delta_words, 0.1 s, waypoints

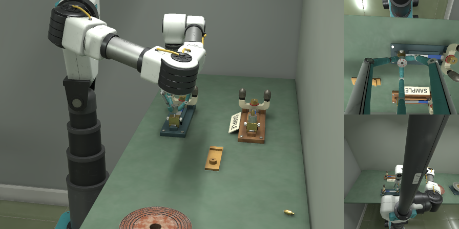R 2 703 1674, -1 100 1, 62 0 79, 21, tips 0 -16 198, 15 9 199, -15 9 199. Base. Camera 795, 0 40 92, 100 1 0

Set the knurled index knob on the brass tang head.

R right 1 down 1 near 2 tipaway 0 close 14t500512495i480491493m521489491 B500501500
